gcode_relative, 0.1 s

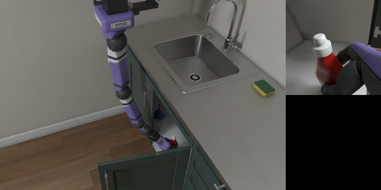R 289 -262 292, 73 6 -68, 7 -100 -1, 47, tips 15 13 123, 21 76 123, 4 75 123, -13 72 119, -27 68 108. Base. Camera -376 -1265 1886, 29 67 -68, 92 -38 1

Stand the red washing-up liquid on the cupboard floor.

G91 G1 X0.0 Y0.0 Z0.0 A0.0 B0.0 C0.0 S52.2
M100 (thumb) 0.0 -1.9 0.1
M100 (index) 0.0 1.8 0.0
M100 (middle) 0.0 1.6 0.2
M100 (ring) 0.0 1.2 0.0
M100 (little) 0.0 2.1 0.0
